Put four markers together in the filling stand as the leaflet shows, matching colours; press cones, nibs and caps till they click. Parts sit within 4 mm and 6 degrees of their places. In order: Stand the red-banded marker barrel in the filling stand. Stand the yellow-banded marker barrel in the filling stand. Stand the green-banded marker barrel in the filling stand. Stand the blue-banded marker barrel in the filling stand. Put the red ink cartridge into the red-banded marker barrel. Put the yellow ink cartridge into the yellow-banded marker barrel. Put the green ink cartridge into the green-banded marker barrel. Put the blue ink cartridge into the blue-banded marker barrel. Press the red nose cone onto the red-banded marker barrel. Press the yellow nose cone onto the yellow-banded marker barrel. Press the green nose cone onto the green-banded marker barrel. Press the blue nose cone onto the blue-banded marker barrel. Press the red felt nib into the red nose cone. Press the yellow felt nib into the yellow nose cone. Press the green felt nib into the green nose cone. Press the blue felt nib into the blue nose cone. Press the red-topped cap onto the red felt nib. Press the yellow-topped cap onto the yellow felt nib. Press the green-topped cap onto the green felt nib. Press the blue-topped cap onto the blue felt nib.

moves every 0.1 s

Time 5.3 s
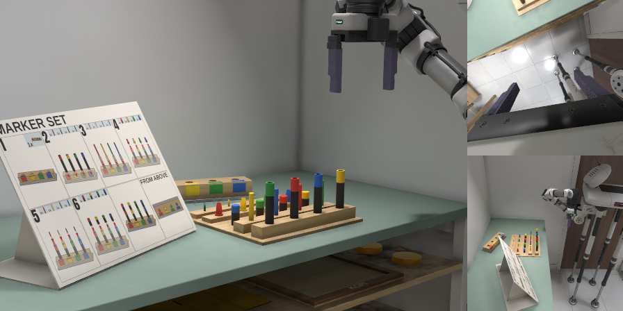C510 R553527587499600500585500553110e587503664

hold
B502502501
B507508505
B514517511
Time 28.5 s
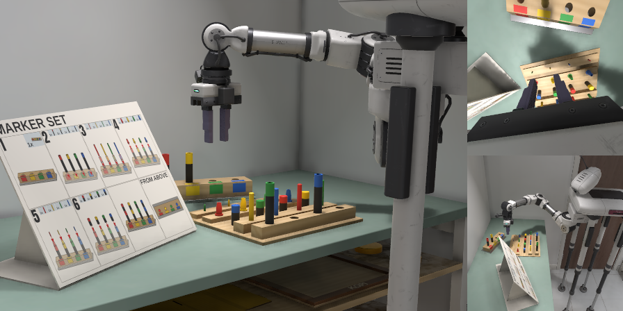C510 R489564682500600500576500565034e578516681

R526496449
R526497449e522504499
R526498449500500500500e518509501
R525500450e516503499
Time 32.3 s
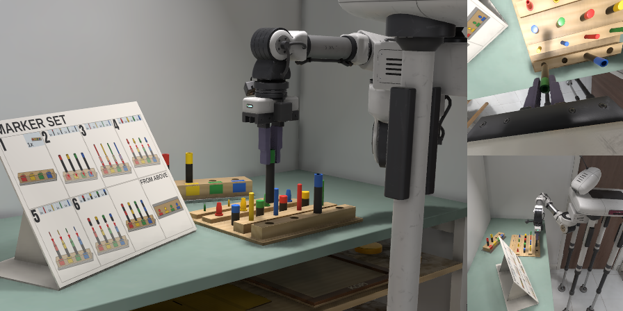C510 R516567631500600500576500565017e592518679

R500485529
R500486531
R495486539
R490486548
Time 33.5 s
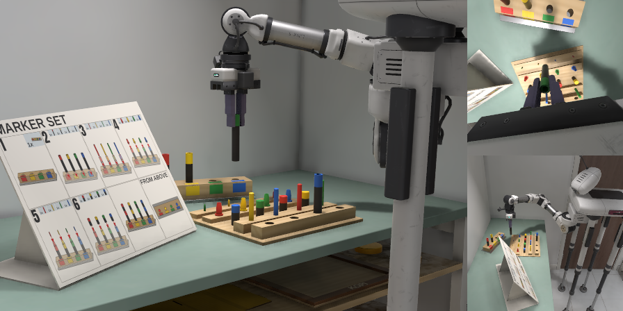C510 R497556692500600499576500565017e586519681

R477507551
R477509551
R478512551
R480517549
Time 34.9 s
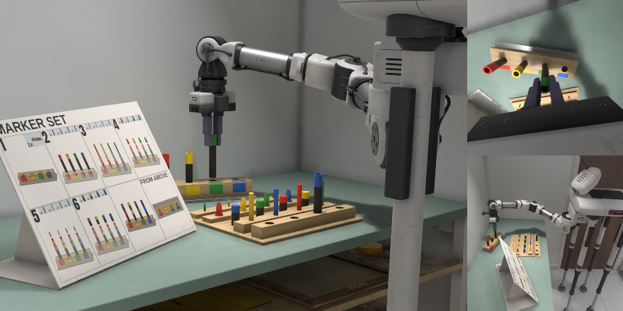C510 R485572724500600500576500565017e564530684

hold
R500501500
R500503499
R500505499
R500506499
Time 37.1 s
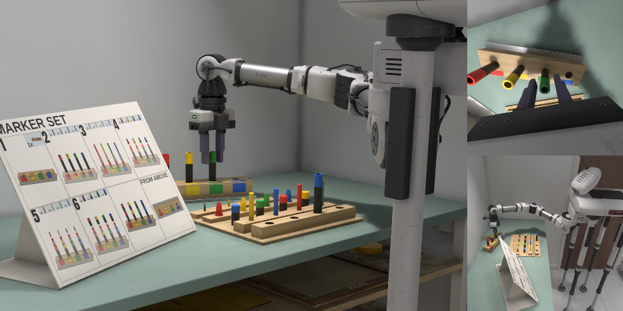C510 R484583723500600500576500565034e566535685

hold
hold
hold
R500488500
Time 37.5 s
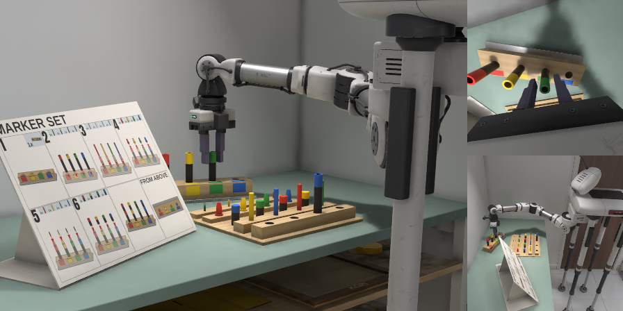C510 R484583723500600500576500565034e566535685

R500477500
R500472500
R502475499
R508481491
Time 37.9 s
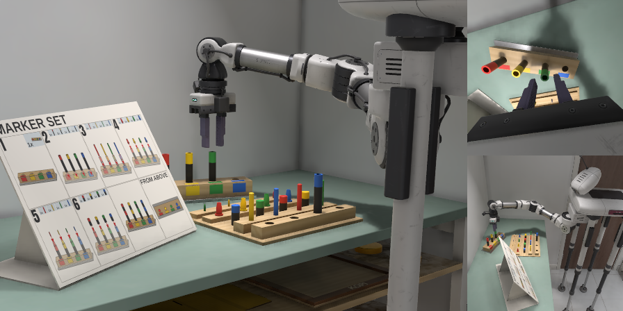C510 R485572723500600500576500565034e565530684

R514487483
R517491479
R519491477
R525491469
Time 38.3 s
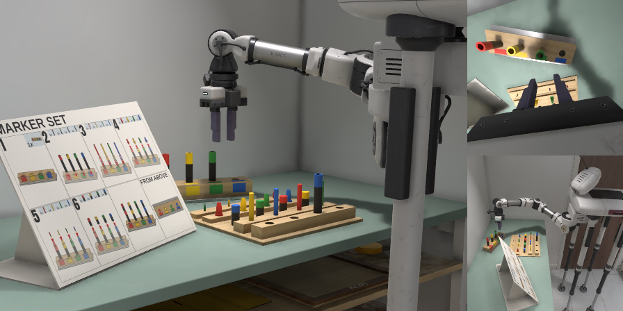C510 R493568713500600500576500565034e575527684

R532490461
R536491457500500500500
R537493455
R536495455
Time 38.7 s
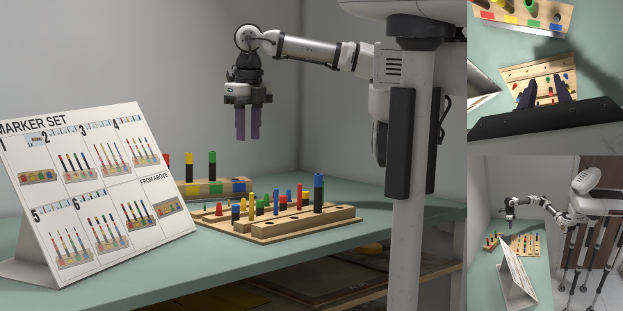C510 R506565697499600500576500565034e593525681

R536495455
R536496455
R537498455e538497484
R536500455e538497482
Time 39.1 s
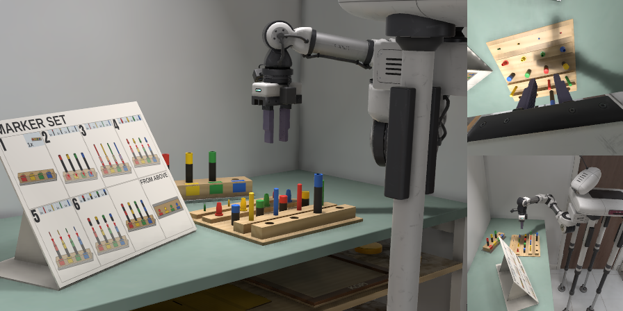C510 R523564676500600500576500565034e610524675

R536501455
R536504455
R535506457
R529511464
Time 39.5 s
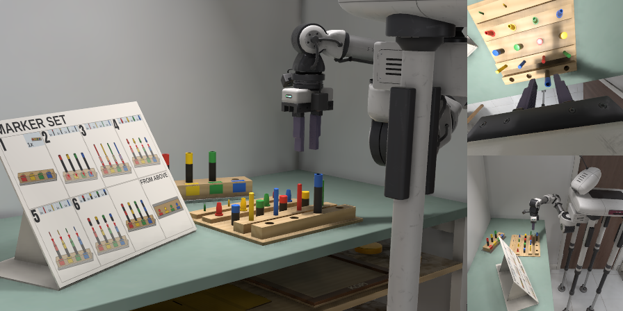C510 R538566657500600500576500565034e625525667

R522514473500500500500
R512516485
R504515494
R499511499e501502500
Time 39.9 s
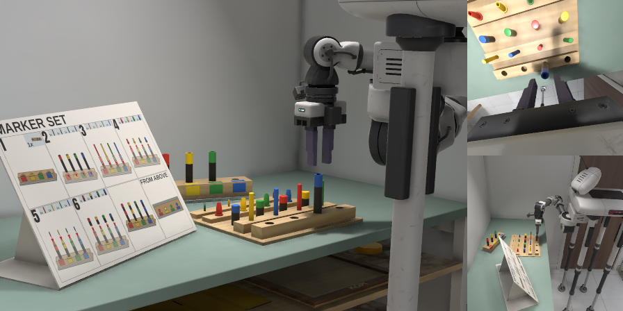C510 R542572651500600500576500565034e631529664

R499506500
R500502501
hold
hold
R500500500
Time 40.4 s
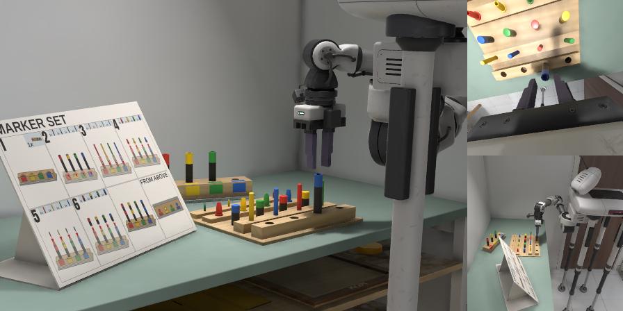C510 R542573652500600500576500565034e631529664

R500502500
R500511500
R500520500
R500522500
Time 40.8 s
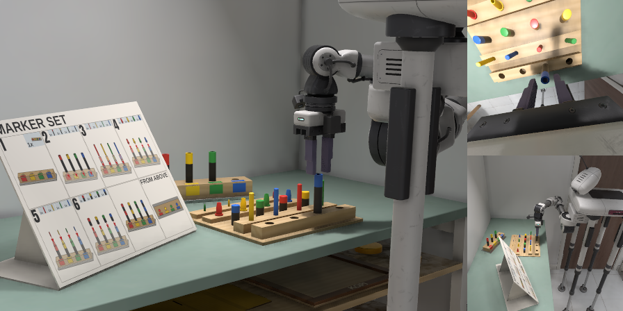C510 R542577652500600500576500565034e631531664

R500518500
R500512500
R500506500500500500466
R500503500
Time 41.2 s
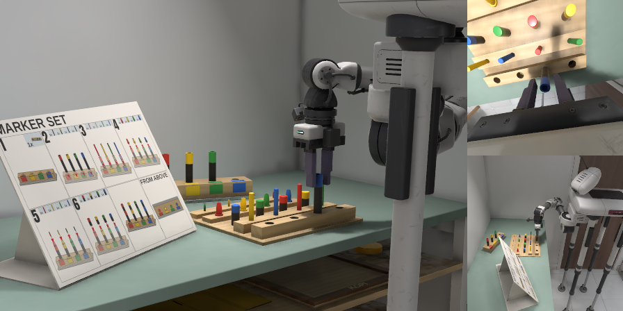C510 R542583652500600500576500565034e632534665

hold
R500501500
hold
hold
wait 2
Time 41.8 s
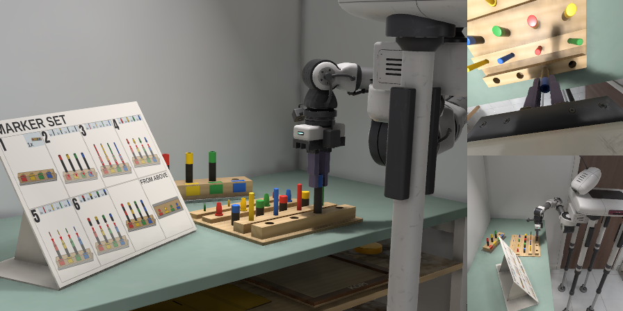C510 R542583652500600500576500565017e632534665

R500490500
R500478500
R500464500
R499455502e496477497
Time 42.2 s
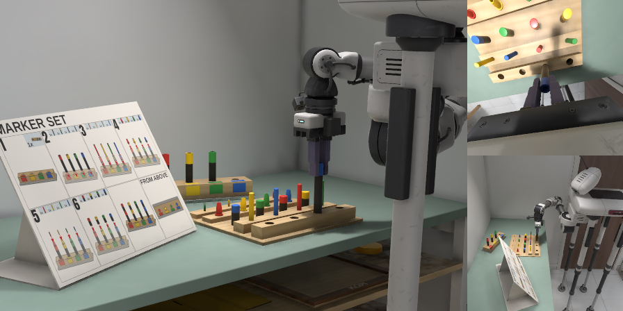C510 R542575652500600500576500565017e631531664

R493453513e490476501
R486457526e483480507
R480466536e477483511
R477475541e475488513
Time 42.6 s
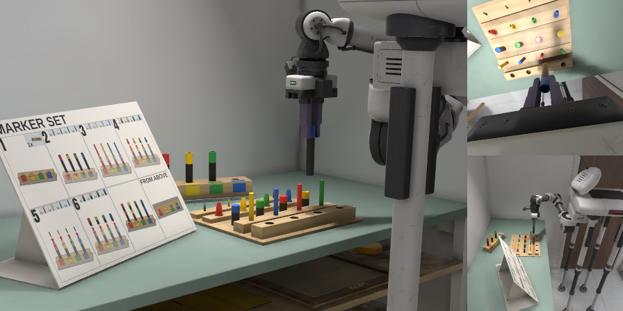C510 R537557661500600499576501565017e625522666

R475484544e473491514
R474491545500500500500e472494514
R473497546
R473501547
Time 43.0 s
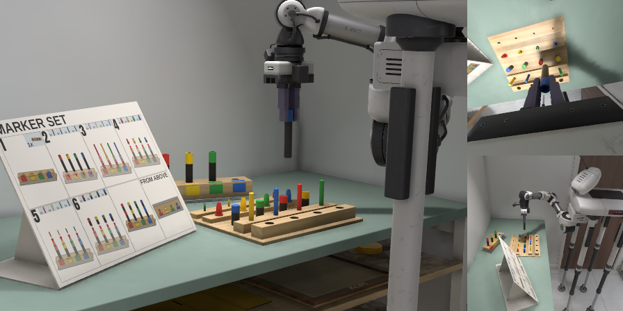C510 R527552678500600499576501565017e613519673

R474504548
R474506547
R473509547
R473512546
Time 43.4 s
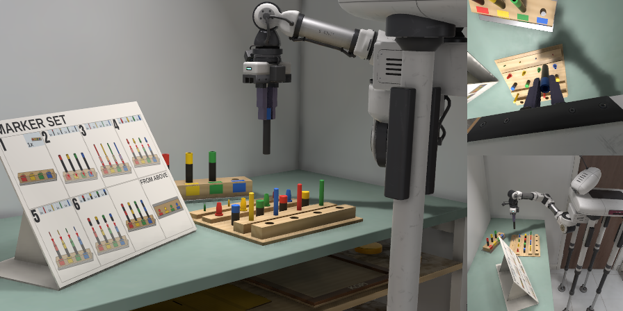C510 R515553700500600499576501565017e599521679

R474515546
R474517545
R475521544
R476524541
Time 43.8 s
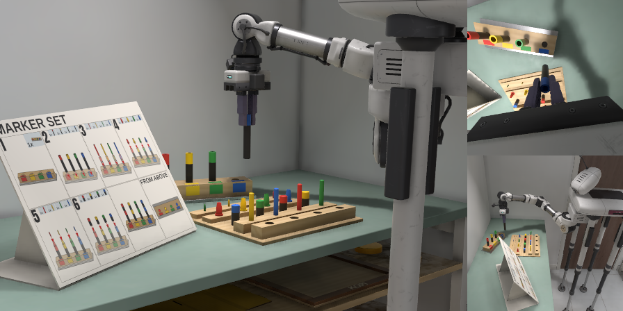C510 R504560719500600499576501565017e584525683

R482525531
R489524520
R495520510
R498516503500500500500
